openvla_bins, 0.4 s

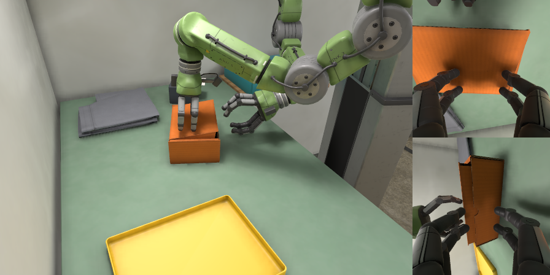R 78 -57 936, -91 38 18, 41 75 51, 51, tips 18 -36 147, 18 32 146, -18 31 146, -18 -32 146. L -57 -55 885, -8 84 54, 6 54 -84, 76, tips 18 45 146, 18 -47 146, -18 -44 146, -18 44 146. Base. Camera 540, 0 -84 -54

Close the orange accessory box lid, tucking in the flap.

128 128 128 128 127 129 97 128 130 128 128 128 128 128 128 128 128 128 128 130 135 133 128 127 129 118 128 128 128 128 130 128 128 128 128 128 128 128 128 128 128
